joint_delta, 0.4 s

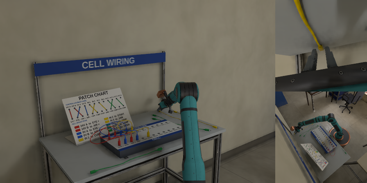R joints 36 26 86 51 34 -69, 899 -491 23, 76 -2 -64, 3 100 0, 23. Camera -680 878 694, 79 -57 -24, -59 -81 -2

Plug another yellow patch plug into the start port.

R499502503508495492500
